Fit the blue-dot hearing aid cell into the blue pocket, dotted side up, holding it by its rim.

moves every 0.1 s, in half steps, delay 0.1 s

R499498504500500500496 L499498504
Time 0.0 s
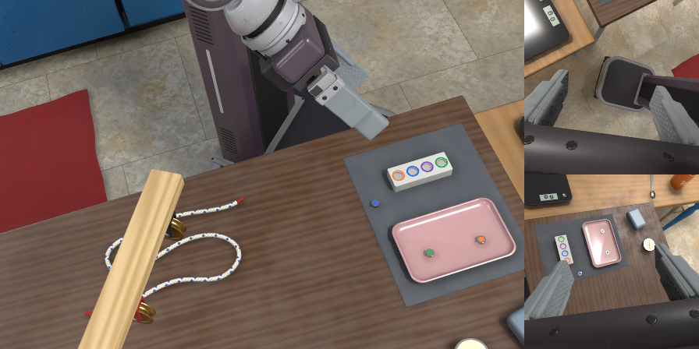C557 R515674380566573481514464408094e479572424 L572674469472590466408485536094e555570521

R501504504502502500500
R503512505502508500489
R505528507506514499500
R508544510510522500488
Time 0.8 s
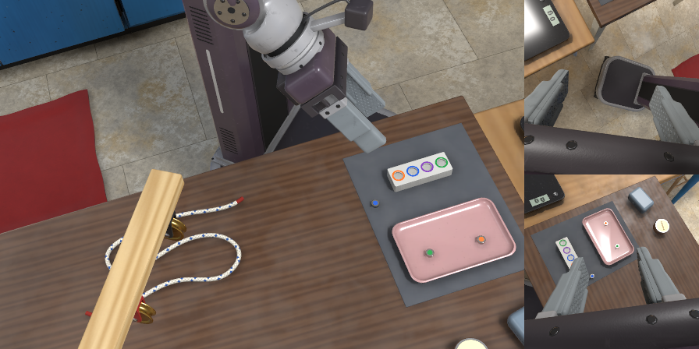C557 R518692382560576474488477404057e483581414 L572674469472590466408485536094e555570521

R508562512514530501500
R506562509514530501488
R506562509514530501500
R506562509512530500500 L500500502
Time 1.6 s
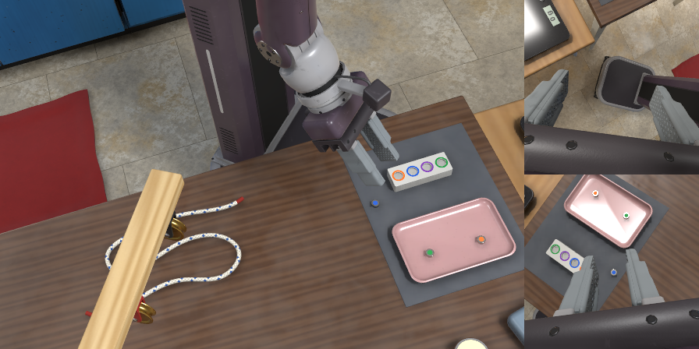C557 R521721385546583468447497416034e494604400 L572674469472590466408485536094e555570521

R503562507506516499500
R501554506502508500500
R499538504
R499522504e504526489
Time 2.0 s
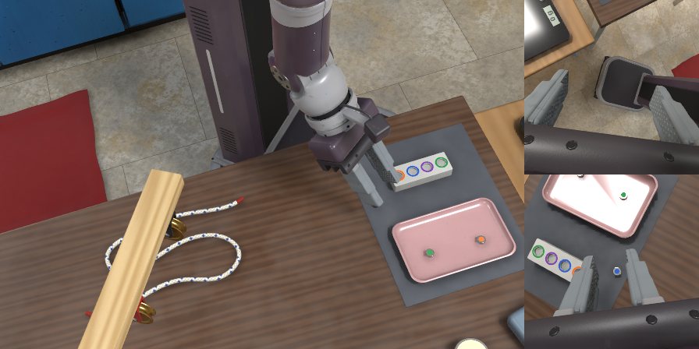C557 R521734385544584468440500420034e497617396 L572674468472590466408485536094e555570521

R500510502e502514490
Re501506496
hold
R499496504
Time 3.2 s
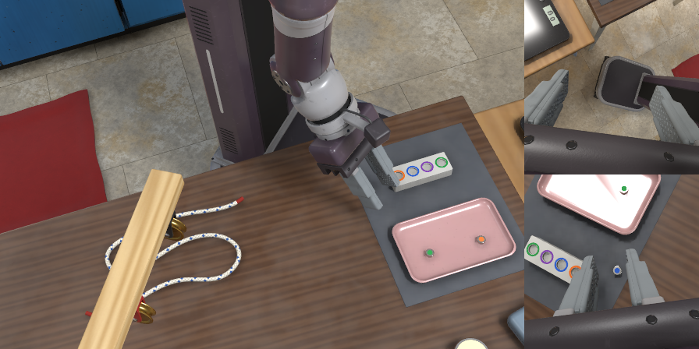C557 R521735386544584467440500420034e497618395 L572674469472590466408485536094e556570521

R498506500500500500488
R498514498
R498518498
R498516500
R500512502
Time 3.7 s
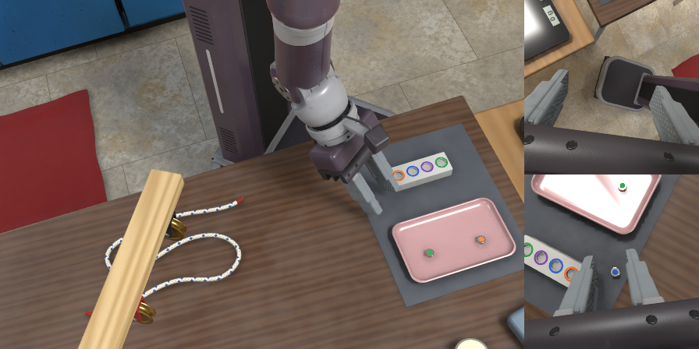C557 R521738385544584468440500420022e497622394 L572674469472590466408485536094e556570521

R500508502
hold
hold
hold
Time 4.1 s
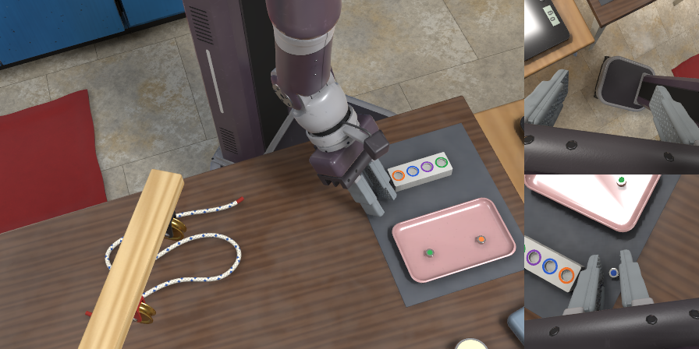C557 R521740385543584467440500420022e497624394 L572674469472590466408485536094e556570521

R500498502500500500496
hold
R499498504500500500496
hold
R500496502500500500496
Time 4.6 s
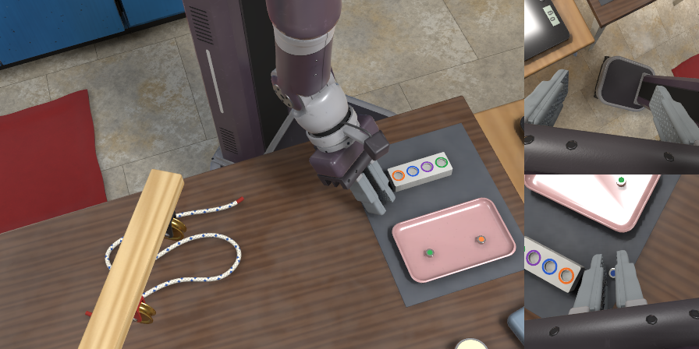C557 R521740385543584468440500420014e497624394 L572674469472590466408485536094e556570521

R500496502
R499498504498500500497
hold
R500492502
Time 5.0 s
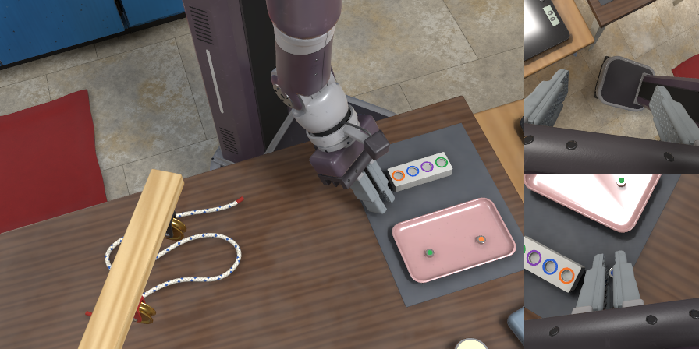C557 R521740385543584467440500420011e497624394 L572674469472590466408485536094e556570521

R500482502
R499474504
R500470502
R500474502
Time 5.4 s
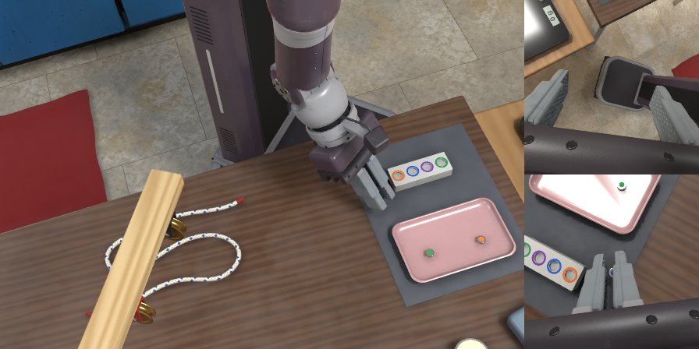C557 R521736385543584467440500420011e497619395 L572674469472590466408485536094e556570521

hold
hold
hold
hold
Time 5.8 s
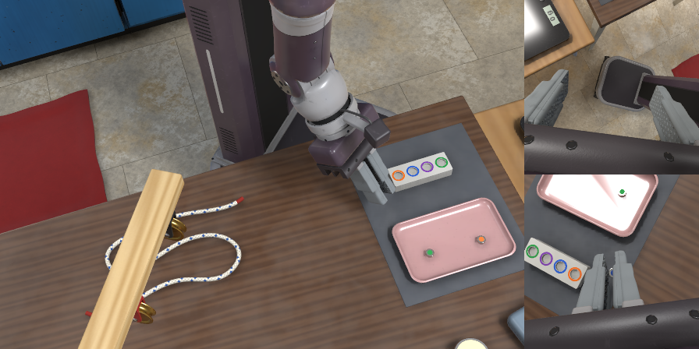C557 R521734385543584467440500420011e497617396 L572674469472590466408485536094e556570521

R508490510500494500500
R520482520500488500500
R538484534500482500500
R552490545500476500500
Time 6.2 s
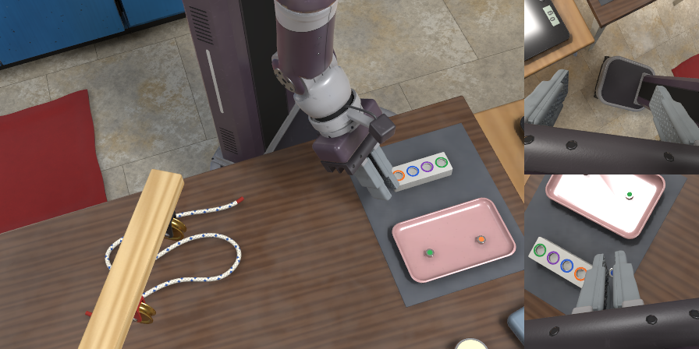C557 R524732387545584470445500416011e501615397 L572674469472590466408485536094e556570521

R550498545500478500500
R539508537500484498500
R524512523500490498500
R510512512
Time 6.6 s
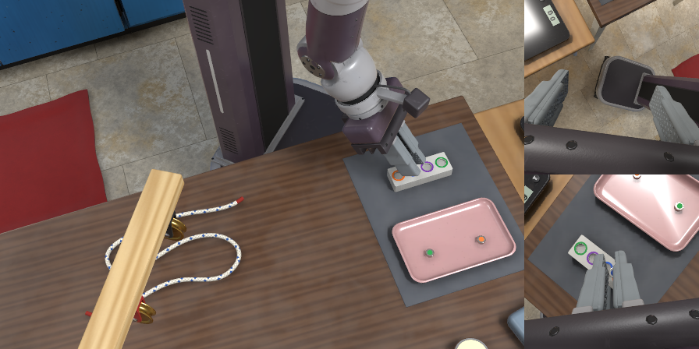C557 R534733396549584477458500409011e509617400 L572674469472590466408485536094e556570521

hold
hold
R500498502
hold
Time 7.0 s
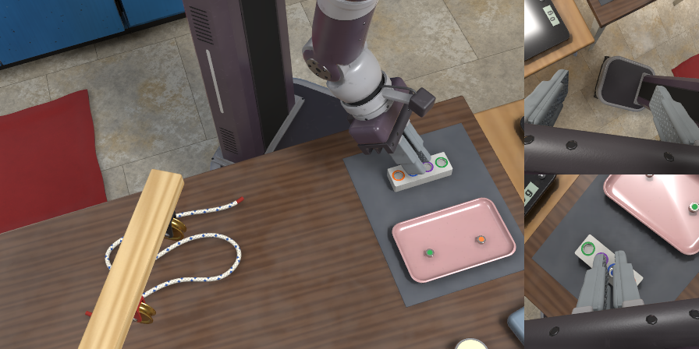C557 R535734397550584477459500409011e510618400 L572674469472590466408485536094e556570521

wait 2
R500502502
R500508502
R502508500
R502504500
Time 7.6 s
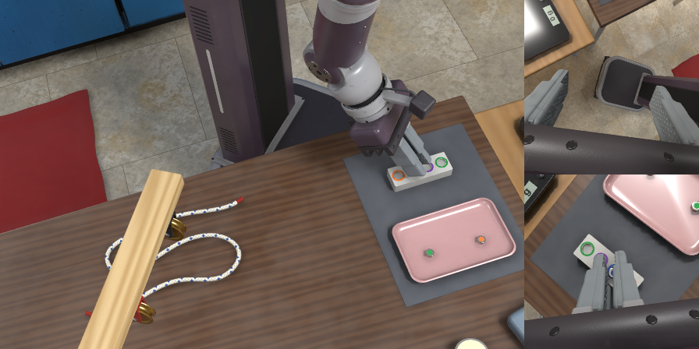C557 R536736396550584477459500409011e510619400 L572674469472590466408485536094e556570521

R500502502
hold
hold
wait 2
R500500502
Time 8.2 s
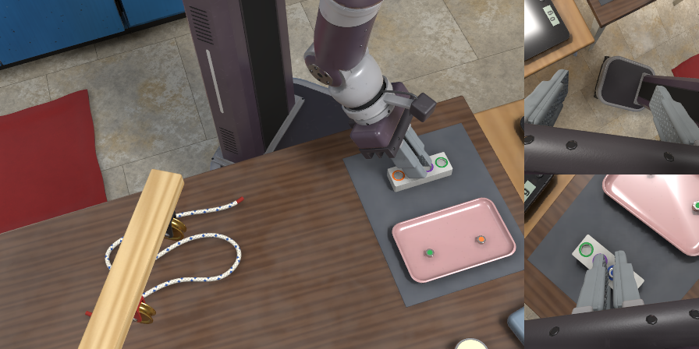C557 R536736396550584477459500409011e510620399 L572674469472590466408485536094e556570521

hold
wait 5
R499496504
hold
hold
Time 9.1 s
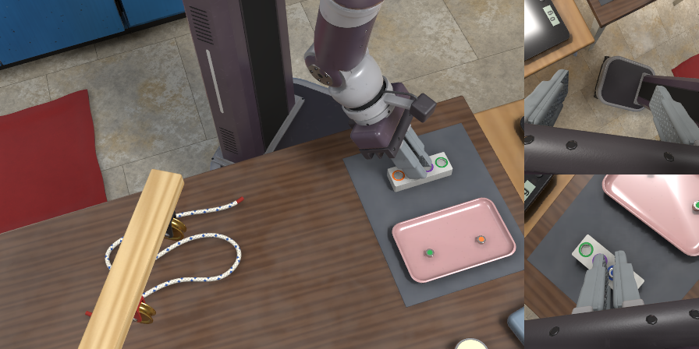C557 R536736396550584477459500409011e510620399 L572674469472590466408485536094e556570521

R498500502
hold
R500500502
hold
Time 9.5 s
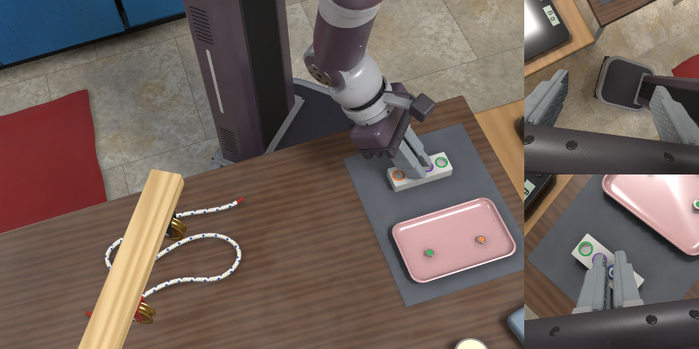C557 R535737396550584477459500409011e510620399 L572674469472590466408485536094e556570521

hold
R499496504
hold
hold
R500498502
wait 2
R500500502
hold
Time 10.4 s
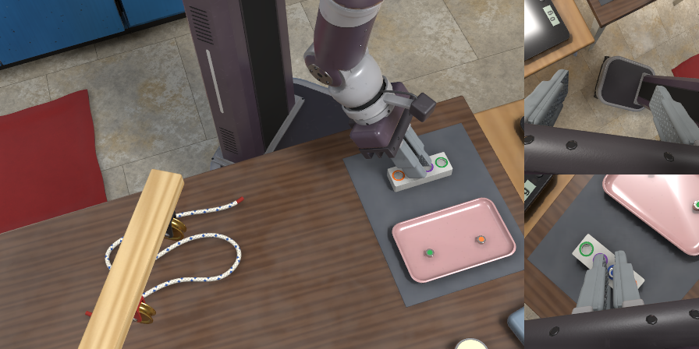C557 R536737396550584477459500409011e510620399 L572674469472590466408485536094e556570521

hold
R500498502500500500513
hold
hold
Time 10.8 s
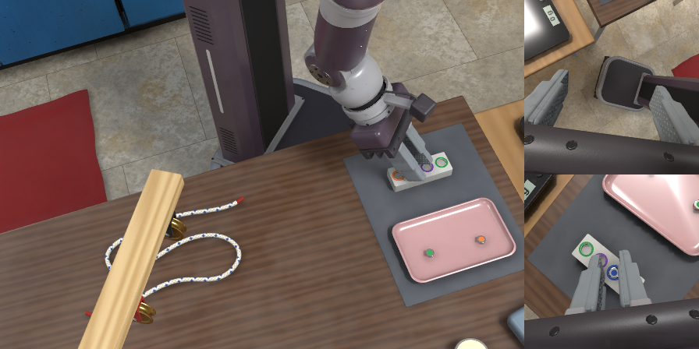C557 R536737396550584478459500409024e510620399 L572674469472590466408485536094e556570521

hold
R500496502
R500490502
R497480504
R491458506
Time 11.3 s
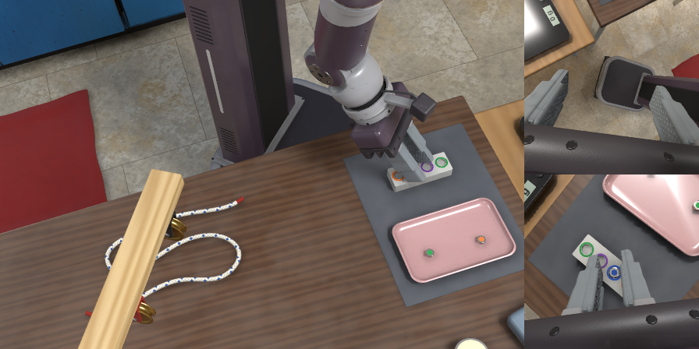C557 R536736396550584477459500409024e510618400 L572674469472590466408485536094e556570521

R486438509
R483430511
R483432511
R488448508
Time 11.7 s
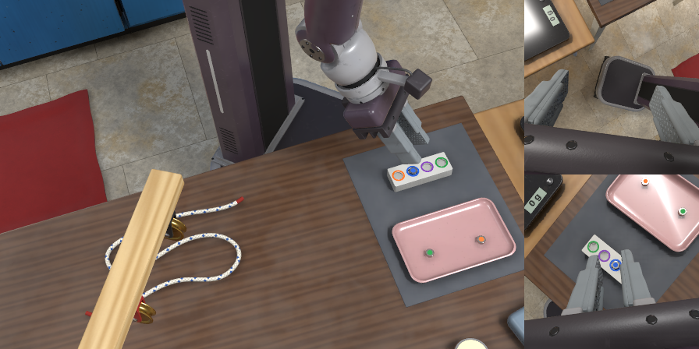C557 R532722398549584477458500409024e505604404 L572674469472590466408485536094e556570521

R493468505
R495484503
hold
hold
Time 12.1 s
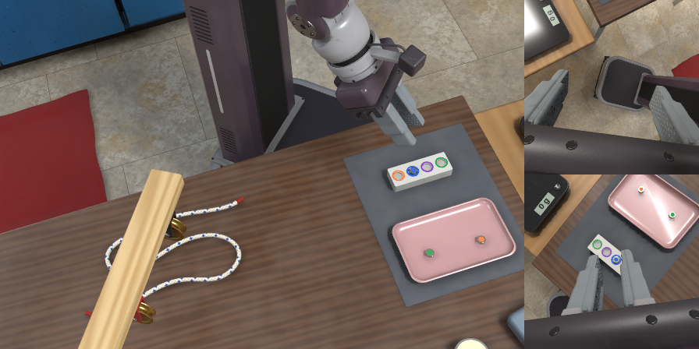C557 R531716399549584477458500409024e504599406 L572674469472590466408485536094e556570521

hold
hold
hold
hold
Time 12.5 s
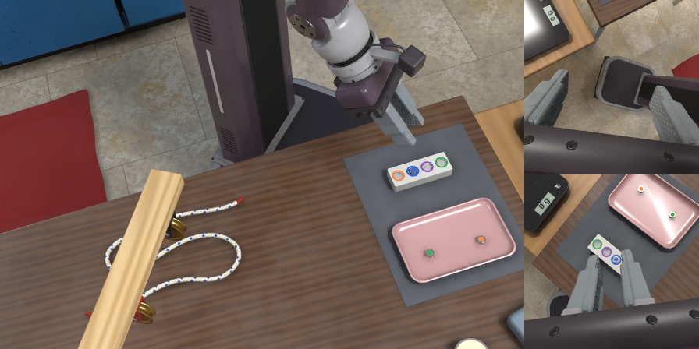C557 R531717398550584477459500409024e503599406 L572674469472590466408485536094e556570521

hold
hold
hold
hold
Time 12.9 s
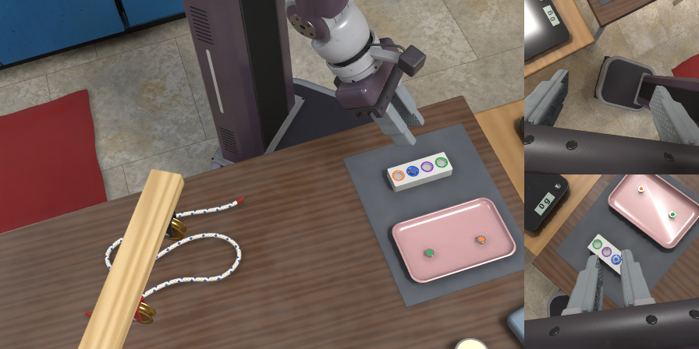C557 R531717398550584477459500409024e503599406 L572674469472590466408485536094e556570521

done
